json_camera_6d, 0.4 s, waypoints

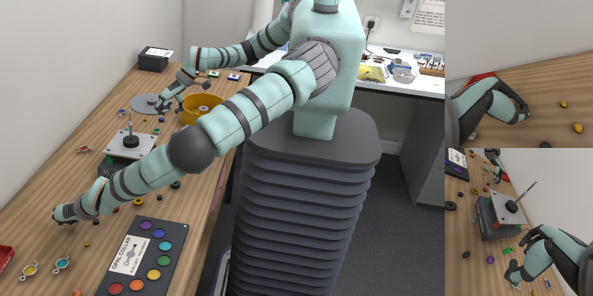R -171 -109 1352, -8 82 57, -91 17 -37, 19, tips 14 17 91, 14 61 92, 6 36 63. L -396 188 1081, -18 47 87, 97 -8 25, 4, tips 13 -26 104, 13 -48 106, 6 -37 53. Base. Camera 822, 7 -82 -57
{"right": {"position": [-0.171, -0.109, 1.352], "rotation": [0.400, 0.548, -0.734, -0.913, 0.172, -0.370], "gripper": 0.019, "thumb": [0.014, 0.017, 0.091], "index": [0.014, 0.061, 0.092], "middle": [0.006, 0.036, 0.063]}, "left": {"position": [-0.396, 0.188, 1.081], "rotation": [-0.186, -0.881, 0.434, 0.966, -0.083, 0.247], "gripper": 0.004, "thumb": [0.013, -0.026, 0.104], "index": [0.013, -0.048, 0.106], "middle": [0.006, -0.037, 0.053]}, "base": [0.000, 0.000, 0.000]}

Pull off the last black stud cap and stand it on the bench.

{"right": {"position": [-0.171, -0.109, 1.354], "rotation": [0.401, 0.547, -0.735, -0.913, 0.172, -0.370], "gripper": 0.020, "thumb": [0.014, 0.017, 0.091], "index": [0.014, 0.062, 0.092], "middle": [0.006, 0.036, 0.063]}, "left": {"position": [-0.398, 0.187, 1.080], "rotation": [-0.256, -0.469, 0.845, 0.966, -0.080, 0.247], "gripper": 0.000, "thumb": [0.014, -0.036, 0.101], "index": [0.015, -0.038, 0.103], "middle": [0.006, -0.037, 0.053]}, "base": [0.000, 0.000, 0.001]}
